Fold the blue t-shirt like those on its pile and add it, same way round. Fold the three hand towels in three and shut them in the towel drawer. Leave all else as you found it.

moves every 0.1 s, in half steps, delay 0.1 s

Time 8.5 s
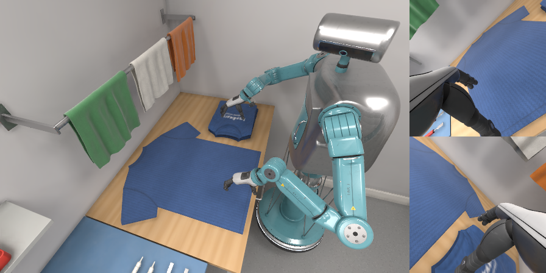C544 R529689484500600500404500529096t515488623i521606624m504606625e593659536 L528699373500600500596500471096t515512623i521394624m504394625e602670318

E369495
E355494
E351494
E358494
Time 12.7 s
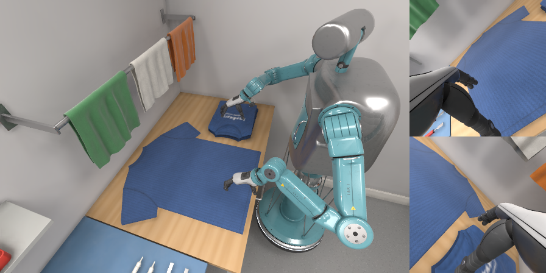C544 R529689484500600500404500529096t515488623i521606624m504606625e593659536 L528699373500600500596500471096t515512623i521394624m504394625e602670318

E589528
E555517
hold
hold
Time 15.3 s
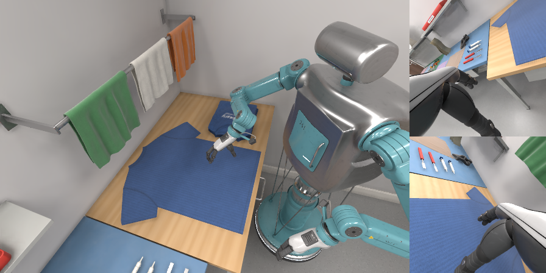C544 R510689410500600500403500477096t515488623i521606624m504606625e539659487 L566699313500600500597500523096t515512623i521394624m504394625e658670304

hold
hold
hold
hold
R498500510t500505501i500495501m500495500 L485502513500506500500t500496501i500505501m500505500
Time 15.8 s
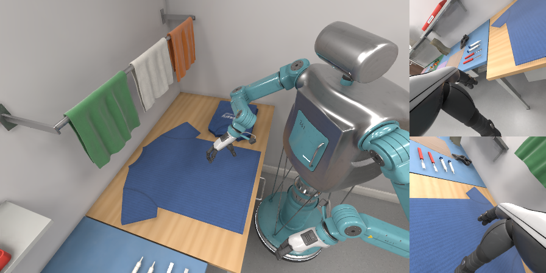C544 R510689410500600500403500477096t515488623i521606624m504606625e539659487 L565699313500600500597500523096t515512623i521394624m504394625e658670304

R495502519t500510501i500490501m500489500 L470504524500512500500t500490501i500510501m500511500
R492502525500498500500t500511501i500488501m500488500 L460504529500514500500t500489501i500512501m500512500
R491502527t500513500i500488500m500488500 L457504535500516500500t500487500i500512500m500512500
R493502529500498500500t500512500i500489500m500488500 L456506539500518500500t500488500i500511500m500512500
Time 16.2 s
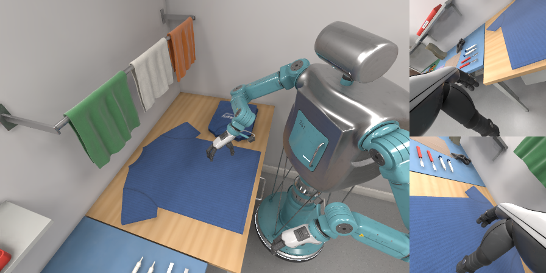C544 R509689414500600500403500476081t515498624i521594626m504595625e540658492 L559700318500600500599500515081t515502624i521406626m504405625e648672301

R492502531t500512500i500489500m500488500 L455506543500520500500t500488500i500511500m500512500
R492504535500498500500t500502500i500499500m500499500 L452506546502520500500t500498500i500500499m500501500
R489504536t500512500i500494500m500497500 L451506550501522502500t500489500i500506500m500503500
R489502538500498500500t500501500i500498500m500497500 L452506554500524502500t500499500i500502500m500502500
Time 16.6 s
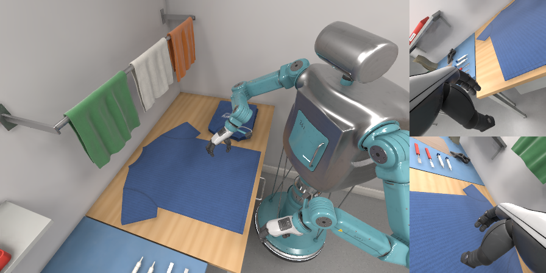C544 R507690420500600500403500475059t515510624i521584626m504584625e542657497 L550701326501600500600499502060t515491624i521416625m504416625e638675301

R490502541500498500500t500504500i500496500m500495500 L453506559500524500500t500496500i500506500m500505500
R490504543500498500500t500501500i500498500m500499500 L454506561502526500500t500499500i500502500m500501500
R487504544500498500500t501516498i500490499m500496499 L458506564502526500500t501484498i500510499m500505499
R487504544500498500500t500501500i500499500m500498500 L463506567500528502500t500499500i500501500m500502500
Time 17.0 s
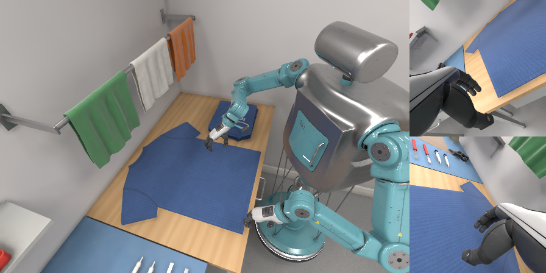C544 R505690430500600500404500473051t515514625i521580626m504582625e547654508 L539703341500600500598500481052t515486625i521420625m504418625e622679306

R489504547500498500500i500501500 L467506570500530502500t500494499i500504499m500504499
R488504549500498500500 L469504577502532500500t499507500i500496500m500500501
R486504548500496500500e521472542 L470504581502534500500
R486504550 L472504588500534500500
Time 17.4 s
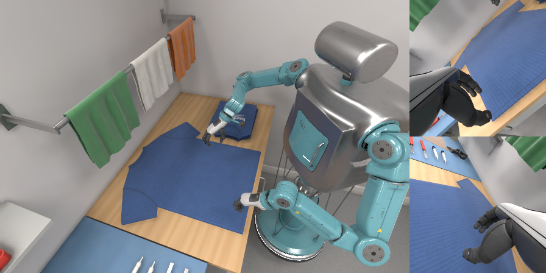C544 R502691440500600500404500472049t515516624i521579625m504580625e551650517 L532704357500600500591500459045t515482624i521423625m504421625e610681313

R485504552500498500500t500499500 L474502592500534500500
R485504552500498500500 L476502597500536500500
R487504552500498500500 L482504601502536500500
R487504552500498500500 L488504602502536500500
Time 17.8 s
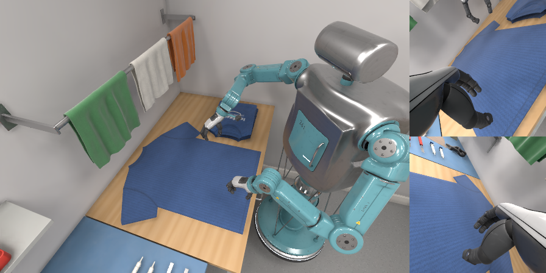C544 R499692451500600500405500470050t515515624i521579625m504580625e557645525 L526705377500600499577499436050t515485624i521421625m504420626e596681323

R486504550500496500500 L492502601502536500500
R486506550 L499502598500534502500e454488546
R486504550500498500500 L507502596500534502500e454482538
R488504551500498500500 L515502590502536500500
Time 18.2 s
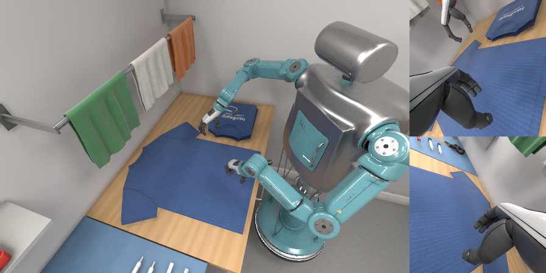C544 R496693462500600500405500468050t515515624i521579625m504580625e562639531 L525706399500600499558499418050t515485624i521421625m504421626e586679333

R488504551500498500500 L521504583502536499500
R486504548500498500500 L526504580502534500500
R487504546500498500500 L530504579500534500500
R489504547500498500500 L531504575500532500500
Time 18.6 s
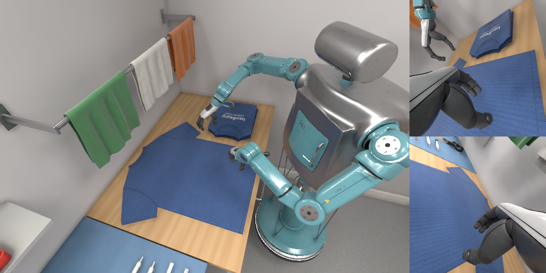C544 R493694473500600500406500466050t515515624i521579625m504580625e566635535 L530706417500600500534500406050t515485624i521421625m504421626e580677343

R489504545500498500500 L534502572502532500500e478486538
R490504543500498500500 L537502567502532500500e471474526
R488504540500498500500 L538502563500530500500e464466522
R489504538500498500500 L539504561500528500500e466464523
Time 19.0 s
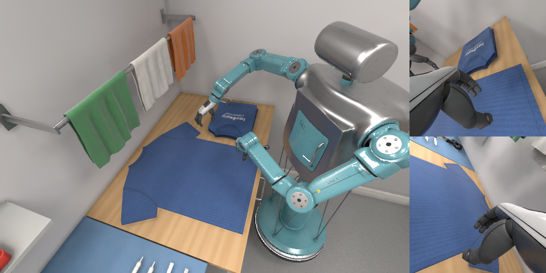C544 R491695483500600500407500465050t515515624i521579625m504580625e569631537 L538707433500600500510500401050t515485624i521421625m504421626e574672350

R491504537500498500500 L540504557500526500500e467466525
R492502535500498500500 L541502553502526499500e471466526
R492502533500498500500 L542502549502524499500e474466529
R491502531500498500500 L541502545500522500500e480468530
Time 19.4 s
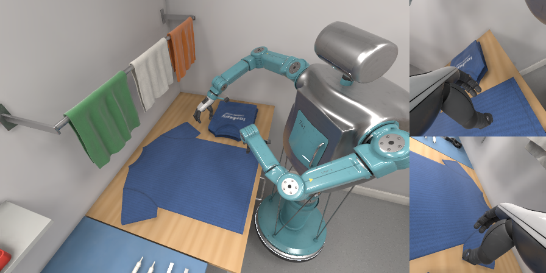C544 R489695490500600500407500463050t515515624i521579625m504580625e571630538 L547708445500600500490500400050t515485624i521421625m504421626e568664356

R491502529 L540502540500520500500e486474532
R494502525 L536502538500518498500e494486532
R495502521500498500500 L533502533500516500500
R497502514 L520502519500510500500
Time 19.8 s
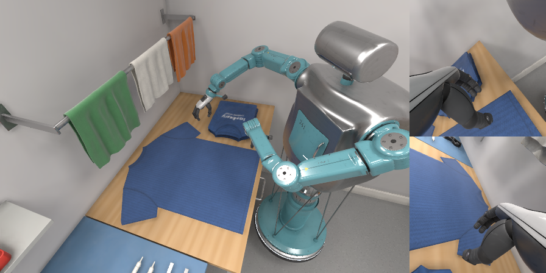C544 R487696496500600500407500462050t515515624i521579625m504580625e571629538 L555708453500600500476500403050t515485624i521421625m504421626e566660363

L507500506
hold
hold
hold
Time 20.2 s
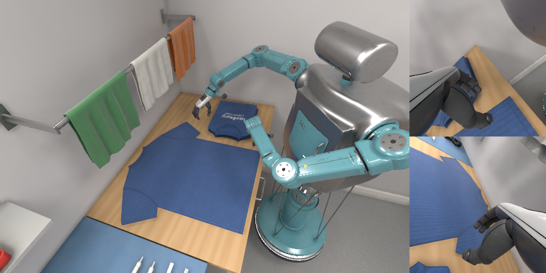C544 R487696498500600500408500461050t515515624i521579625m504580625e571629538 L557708455500600500473500404050t515485624i521421625m504421626e566660364

R500498500 L500498500
Re500502500 Le497504497
Re500506502 Le493510496
Re501508502 Le490514498
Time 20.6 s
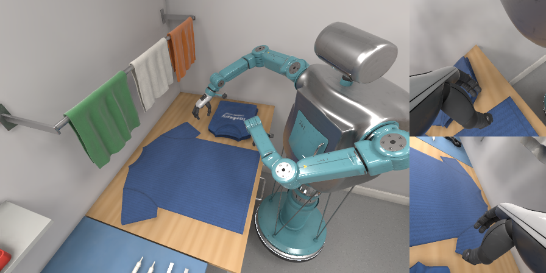C544 R487696498500600500408500461050t515515624i521579625m504580625e571629538 L557708455500600500473500404050t515485624i521421625m504421626e566662364

R500498500e501510502 Le488514497
Re501512502 Le488516497
Re503516503 Le486520499
Re503518505 L500498500e484524498
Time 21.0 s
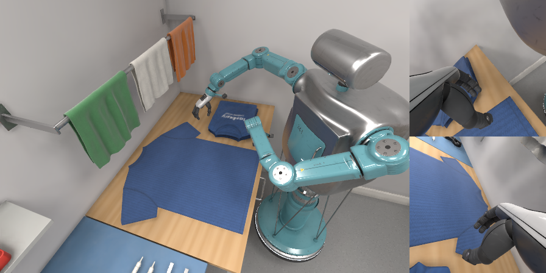C544 R487696498500600500408500462050t515515624i521579625m504580625e572632539 L557708455500600500473500404050t515485624i521421625m504421626e563665363

Re503518503 Le482526498
Re503520503 Le482526500
Re503522503 Le482526500
Re501522502 Le481526502
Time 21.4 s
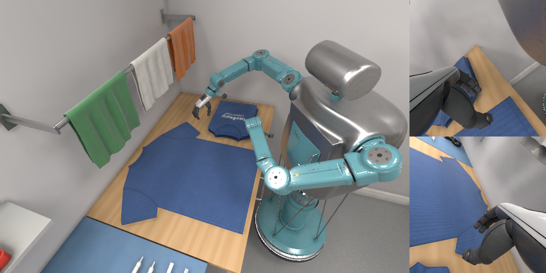C544 R487696498500600500408500461050t515515624i521579625m504580625e573636540 L557708455500600500473500404050t515485624i521421625m504421626e559671363

Re501522502 Le481526502
Re502522500 Le481526504
Re502522500 Le481526504
Re502522500 Le480526505
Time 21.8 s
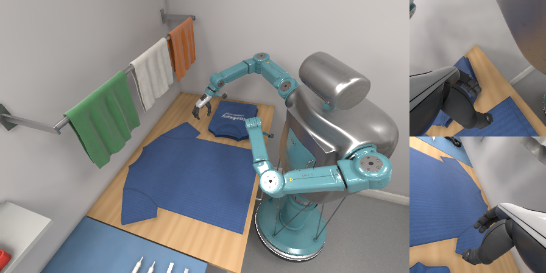C544 R487696498500600500408500461050t515515624i521579625m504580625e573641540 L557708455500600500473500404050t515485624i521421625m504421626e555677364

Re500524500 Le480526505
Re500524500 Le480526505
R500500500e500526498 Le480526507
R500502500e500524498 Le482524506
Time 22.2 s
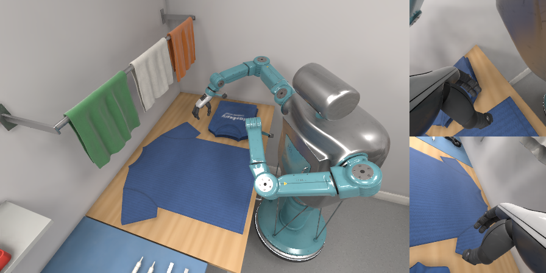C544 R487696497500600500408500461050t515515624i521579625m504580625e573646540 L557708455500600500473500404050t515485624i521421625m504421626e551682365

Re499520498 L500502500e486520505
Re499514498 L500502500e491514504
R500502500e498512500 Le493512504
Re500512500
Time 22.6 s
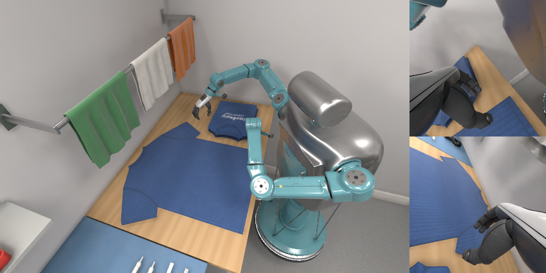C544 R487696497500600500408500461050t515515624i521579625m504580625e573650540 L557708455500600500473500404050t515485624i521421625m504421626e548686366

L500502500
hold
hold
hold
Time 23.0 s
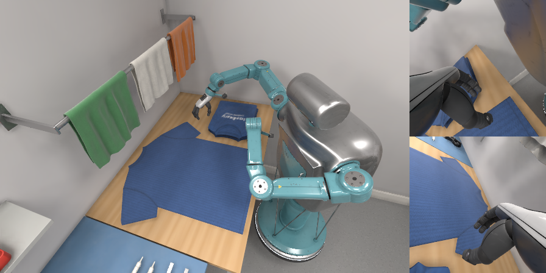C544 R487696497500600500408500461050t515515624i521579625m504580625e573650540 L557708455500600500473500404050t515485624i521421625m504421626e548686366

hold
hold
R487508511 L500504498500502500500
R472516520500498500500 L503508497502504500500e494494490
R463522526500496500500 L505510497502506500500e491490487
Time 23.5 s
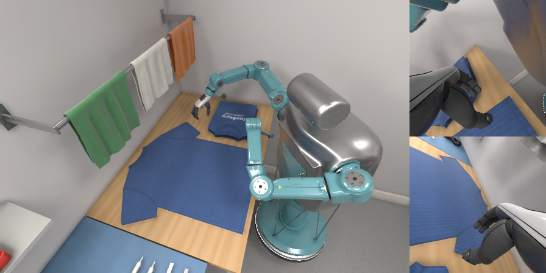C544 R485697499500600500408500461050t515515624i521579625m504580625e573651540 L557709455500600500472500404050t515485624i521421625m504421626e548687366

R460522529500494500500 L505510495500506500500e492492490
R457524533500494500500 L505512495500506498500e494494490
R455526534501494502500 L503514495500506498500e497494489
R453528534501494502500 L504518493500508500500e497496489
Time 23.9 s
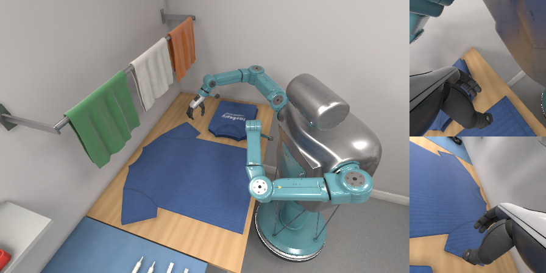C544 R476702506500600499410500457050t515515624i521579625m504580625e567657539 L558711454500600501468501405050t515485624i521421625m504421626e546685364

R453530534500494500500 L506518493502508500500e497496489
R453532534500492500500 L505518495502510499500e498498489
R455532534501492502500 L505518495500510498500e498498491
R458532531501492502500 L505522495500510498500e498498493
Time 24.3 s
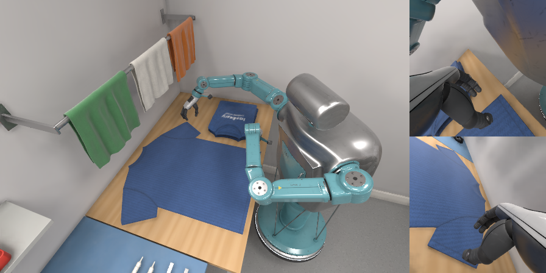C544 R465709514499600499413499452050t515515624i521579625m504580625e556667534 L560716452501600501461502408050t515485624i521421625m504421626e545684361

R460534527500492502500 L503522495500510500500e498498493
R466534523500492502500 L503522497502510500500e499498496
R473534518501492502500 L502522499502510500500e499498496
R478532513502494500500 L500522498500508500500
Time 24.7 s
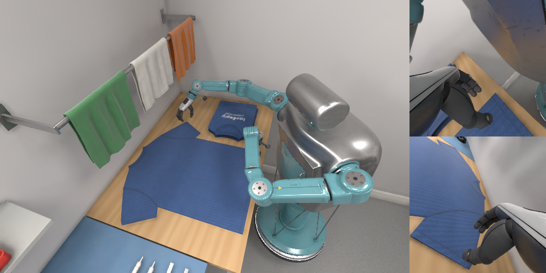C544 R457717519498600498416498446050t515515624i521579625m504580625e547673528 L560721452501600502454502411050t515485624i521421625m504421626e545683360

R484532508502494500500 L500520498500508498500
R486532505 L502520500
R488530505 L500520500
R491528504500500500500 L500520500
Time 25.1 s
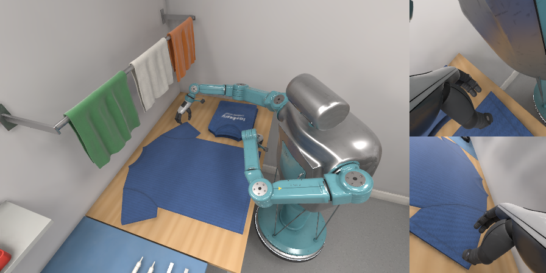C544 R454723520498600499417498444050t515515624i521579625m504580625e544676525 L560724451502600502451503413050t515485624i521421625m504421626e546685360

R493524502 L500520500
R496522501 L500518500
R496520501 L500516500
R498520501 L500514500
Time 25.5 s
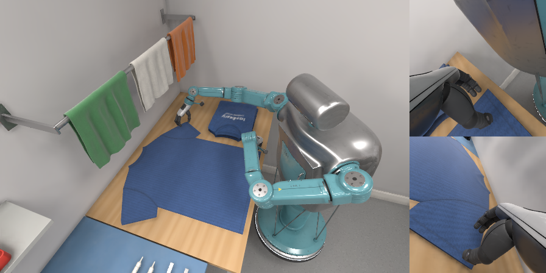C544 R453728521498600499417498444050t515515624i521579625m504580625e541678522 L560729451502600502451503413050t515485624i521421625m504421626e547688360

R498516501 L500512500
hold
L500502500
hold
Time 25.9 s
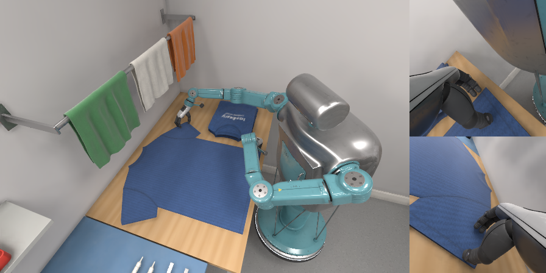C544 R453731521498600499417498444050t515515624i521579625m504580625e541679522 L560730451502600502451503413050t515485624i521421625m504421626e547689360

hold
R500502498 L497502495
R500504498 L496506491
R499506498 L498508491
R499508498 L499508494
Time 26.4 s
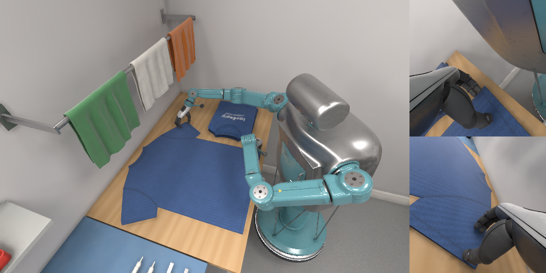C544 R453731521498600499417498444050t515515624i521579625m504580625e541680521 L560731450501600503451503413050t515485624i521421625m504421626e547689358

R500508498 L499508496
R500506500 L499508498
R500506500 L498508500
L498506500t500500501
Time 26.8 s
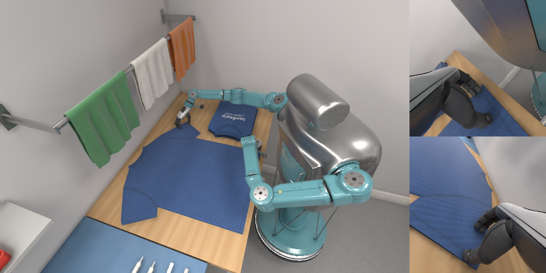C544 R453732521498600499417498444050t515514624i521579625m504580625e540680521 L560733450501600503451503413050t515485624i521421625m504421626e547690358

R500506500 L500506500t500501501
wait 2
Lt501501500
Rt501503500i500497500m500497500 Lt501498500i500502500m500504499
R498506500t500505500i500495500m500495500 L497506497t500495500i500504500m500506499
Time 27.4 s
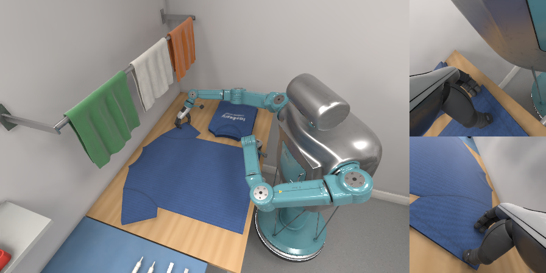C544 R453732521498600499417498444050t515514624i521579625m504580625e540680521 L560733450501600502451503413050t515485624i521421625m504421626e547690358

R497506497i500495500m500495500 L495506495
R495506497t500505500i500495500m500495500 L496506493t500495500i500504500m500505500
R495506497t501505500i500495500m500495500 L497506495t500496500i500504500m500504500
R495506497i500494500m500495500 L497506495t500496500m500504500
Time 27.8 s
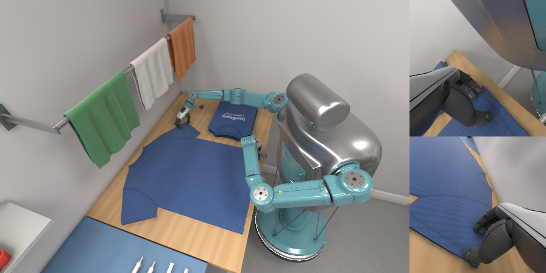C544 R452732520498600499417498444041t515517624i521573626m504574625e539680520 L559733449501600502451502413040t515481624i521426625m504427625e547690357

R495506497t500505500i500494500m500495500 L495506495t500496500i500504500m500505500
R495506497498500501500t500505500i500494500m500495500 L495506495t500496500
R495506497t500505500i500494500m500495500 L497506495t500496500i500504500m500504500
R495506497t501506500i500494500m500495500 L497504495t500497500m500505500
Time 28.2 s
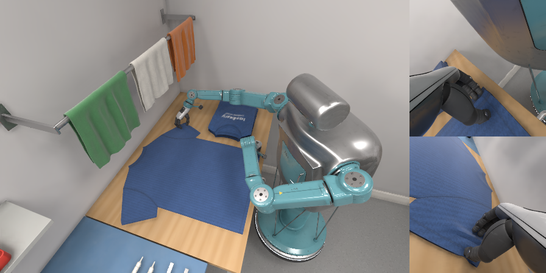C544 R451732519498600499417497444032t515520625i521567626m504568625e539680519 L559733448501600502451503413031t515477624i521429625m504432625e547690356

R495506497t501506500i500494500m500495500 L495504495t500497500i500503500
R495506497t500506500i500494500m500495500 L496504493t500497500i500503500m500505500
R495506497t500506500i500493500m500495500 L496504493t500497500i500503500m500505500
R495506497t500507500i500493500m500494500 L497504495t500497500i500503500m500505500
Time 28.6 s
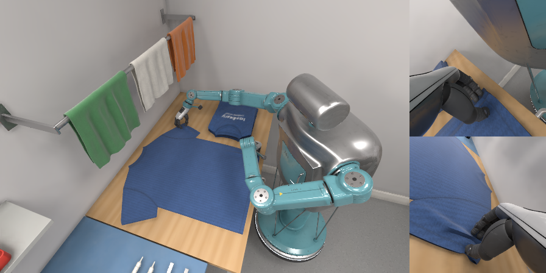C544 R450732519498600498417497444021t515525625i521561626m504562626e538680518 L558733447501600502451503413023t515472624i521433625m504437625e547690355

R495506497500500502500t500507500i500493500m500494500 L497504495i500503500m500505500
R495506497t500507500i500492499m500494500 L497504495t500498501i500503501m500505500
R495506497t500507499i500492498m500494499 L495504495t500498501i500503501m500505500
R495508497t500507499m500494499 L496504493t500497501i500504500m500505500
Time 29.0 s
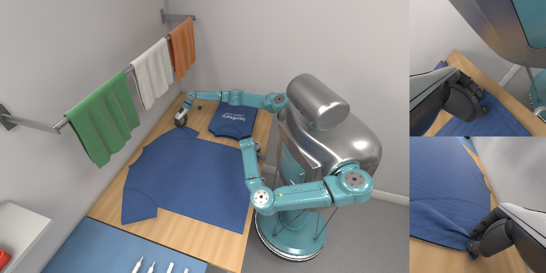C544 R449732518497600498417496444006t515532625i521552626m504555626e537680517 L558733446501600503451503413013t515468624i521437626m504443625e547690354

R495506497t500508500m500494500 L496504493t500496500i500506500m500505500
Rt501503499m500495500 Lt500496500i500506500m500505500
Rt501505498i500498499m500499499 Lt500495500i500506500m500506500
Rt502521493i498488495m500493496 Lt500494500i500507500m500501500
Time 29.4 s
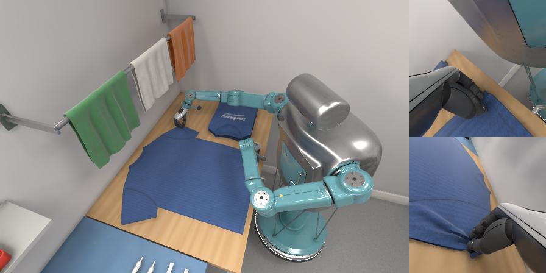C544 R448732517497600498417496444002t515533626i521549625m504550626e536680517 L557732445501600503451503413006t515465625i521443626m504447626e547690353

Rt504534486i497480490m501489494 Lt500493499i500507499m500501499
Rt506543479i496474485m501486492 Lt500498499i500508498
Lt501488497i500508497m500506498
Ri496474485 Lt503474490i498516493m500511495
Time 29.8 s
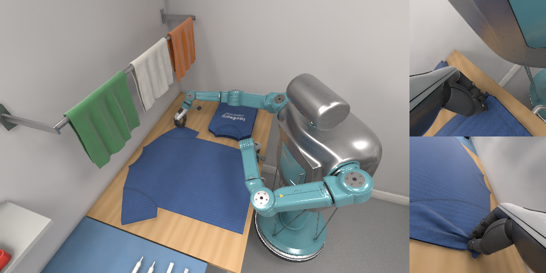C544 R448732517497600498417496444000t515535625i521549625m505550626e536680517 L557732445501600503451503413003t515465625i521447626m504446626e547690353

Lt505461481i497524488m501515492
Lt506459478i498526486m502516491
hold
hold
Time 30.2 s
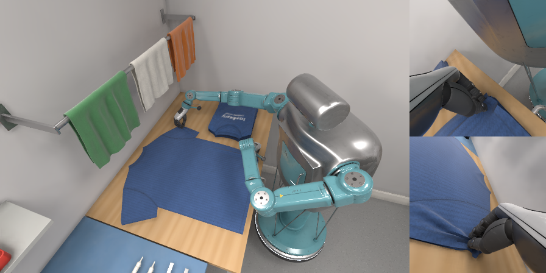C544 R448732517497600498417496444000t515536625i522549625m505550626e536680517 L557732445501600503451503413000t515463625i521449626m502449626e547690353

hold
Lt505460478
R499504498 L499504498
R498500493 L499500498
R497494489500500502500m500486492 L499498496502500499500
R497488487 L499494494
